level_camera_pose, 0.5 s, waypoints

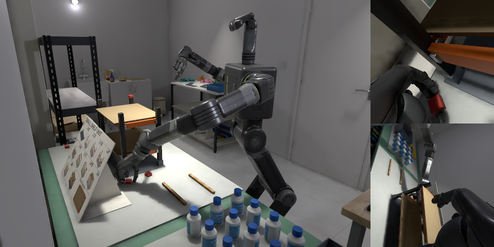R -48 189 1592, -42 84 -35, 19 -30 -93, 96, tips 15 -12 123, 23 106 124, 7 106 125, -10 40 66, -21 39 59. L -256 574 987, -1 100 0, 100 1 -1, 34, tips 15 -21 124, 24 -70 125, 6 -70 125, -10 -40 66, -21 -39 59. Base. Camera 598, 0 30 95, 100 0 0
R488547648458584465519470407096t500500500i500500500m500500500r500500500l500500500 L436643497499600500600501499034t500500500i500500500m500500500r500500500l500500500 B500500500

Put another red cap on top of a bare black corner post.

Rt501500500 L436644497499600500600501499019t500494500i500509500m500509500r500500499l501500499
